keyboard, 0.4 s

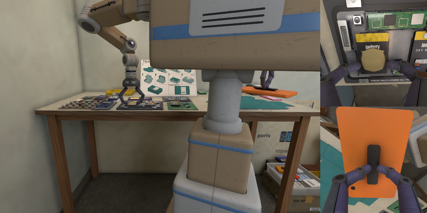R 489 90 752, 0 100 0, -80 0 -60, 10, tips 0 -13 144, 0 14 145. L -154 213 874, 0 100 0, 100 0 1, 47, tips 0 32 132, 0 -32 132. Base. Camera 1029, 0 25 97, 100 -1 0

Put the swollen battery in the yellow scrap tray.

R> x10 L> d1 r6 x15 thumb 0 -2 -1 index 0 2 0
